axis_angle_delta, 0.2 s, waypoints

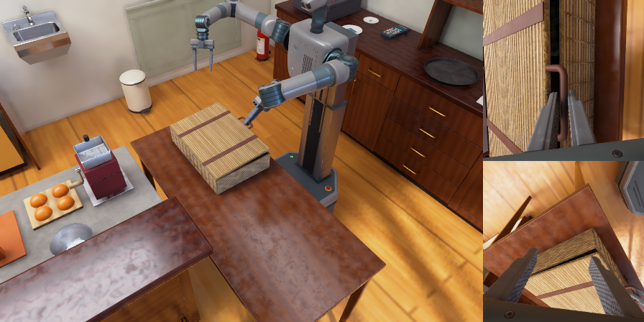R 495 -445 291, 26 30 -92, -74 67 0, 79. L 461 -51 130, 67 -15 -73, -74 -14 -65, 14. Base. Camera 1358 1209 1403, -39 -58 -71, -82 57 -1

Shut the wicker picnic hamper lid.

right position: 0.0 0.0 0.0
left position: 0.0 0.0 -0.6; gripper: 1.4
base: 0.0 0.0 0.0
